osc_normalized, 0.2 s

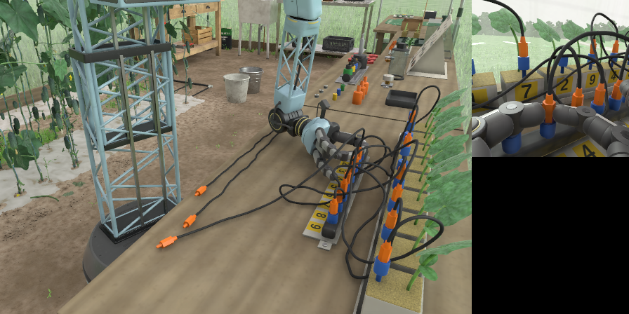R 760 198 65, 99 -12 -4, -12 -99 0, 8, tips 0 -18 158, 30 95 176, 0 13 161, -30 95 176. Base. Camera 1194 -618 495, -66 60 -45, 67 74 1

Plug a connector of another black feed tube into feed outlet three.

[-0.125, 0.013, 0.029, 0.000, 0.032, 0.001, 0.81, 0.000, -0.028, -0.001, 0.000, 0.023, -0.010, 0.000, 0.030, 0.000, 0.000, 0.017, -0.004, 0.000, 0.000, 0.000]
